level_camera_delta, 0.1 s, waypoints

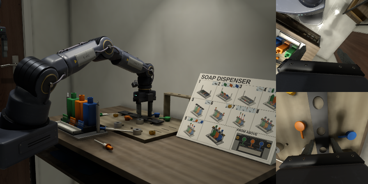R 34 369 1551, 0 100 0, 76 0 65, 58. L -641 68 1445, 0 100 0, -93 0 37, 110. Base. Camera 1192, 0 16 99, 100 0 0

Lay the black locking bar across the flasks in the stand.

R500506500500499500501 L500500500 B500500500
